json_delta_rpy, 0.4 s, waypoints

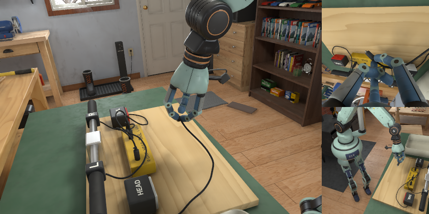R 532 223 135, 28 -3 -96, -7 100 -5, 15, tips 0 29 102, 8 0 144, -9 1 144. Base. Camera 383 753 440, 32 -84 -45, -95 -31 -8

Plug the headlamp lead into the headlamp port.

{"arm": {"position": {"x": 38.0, "y": 12.6, "z": 10.0}, "rotation": {"roll": 21.9, "pitch": 1.9, "yaw": -10.4}, "grip": 0.00, "thumb": {"thumb_x": 0.0, "thumb_y": -0.1, "thumb_z": 0.5}, "index": {"index_x": -13.9, "index_y": -0.8, "index_z": -7.1}, "middle": {"middle_x": 13.0, "middle_y": -1.0, "middle_z": -6.5}}, "base": {"forward": 0.4, "left": 1.2, "turn_left": 0.0}}
